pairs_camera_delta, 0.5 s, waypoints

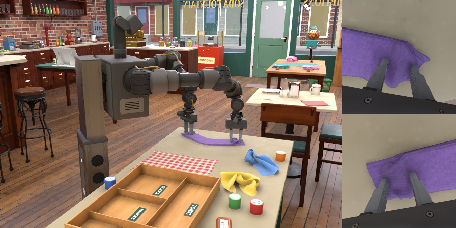R 359 145 1886, 1 96 27, -100 0 3, 39. L 105 108 2023, 0 96 27, -56 -22 80, 39. Base. Camera 657, 0 -96 -26

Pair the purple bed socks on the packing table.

R: position x=+13 y=-1 z=-1 grip=+13 | L: position x=-7 y=-3 z=+10 rotation rx=+0.0 ry=-0.2 rz=-0.1 grip=+13 | base forward=+0 left=+0 turn_left=+0.0
